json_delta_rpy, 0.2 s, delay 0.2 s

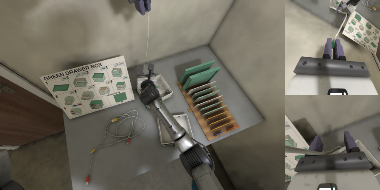R 610 125 196, 87 38 -32, 40 -92 0, 62. L 599 134 557, 19 -11 -98, -77 60 -21, 10. Base. Head 17 66. Camera 217 17 803, 39 12 -91, 29 -96 0

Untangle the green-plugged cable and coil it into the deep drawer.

{"right": {"position": {"x": 0.7, "y": -0.3, "z": 0.8}, "grip": 0.10}, "left": {"grip": 0.00}}
